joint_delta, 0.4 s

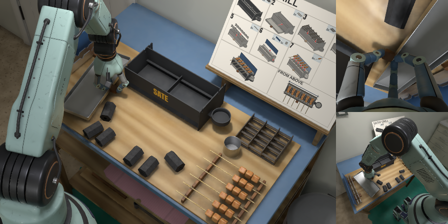R joints -23 45 98 -6 31 -72, 461 205 37, 0 0 -100, -17 99 0, 19, tips 0 -26 146, 7 11 141, -7 11 141. Torso joints 281. Base. Camera -260 -525 1242, 49 34 -80, 58 -82 0

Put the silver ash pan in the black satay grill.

R497417518514567493485t500534480i497475490m503475490
